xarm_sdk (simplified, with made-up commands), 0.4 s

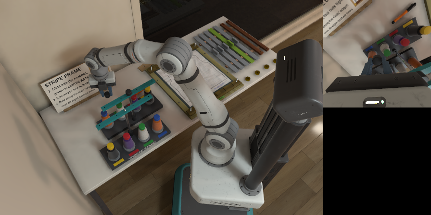R 580 -183 1012, 0 0 -100, -97 -24 0, 27. Base. Camera 213 562 1998, 9 -57 -82, -99 -10 -4
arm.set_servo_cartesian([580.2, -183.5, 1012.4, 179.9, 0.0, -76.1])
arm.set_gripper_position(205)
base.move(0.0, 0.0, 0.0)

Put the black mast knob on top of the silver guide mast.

arm.set_servo_cartesian([531.7, -145.2, 1075.3, 179.6, 0.3, -59.6])
arm.set_gripper_position(0)
base.move(-0.1, 0.0, 0.0)
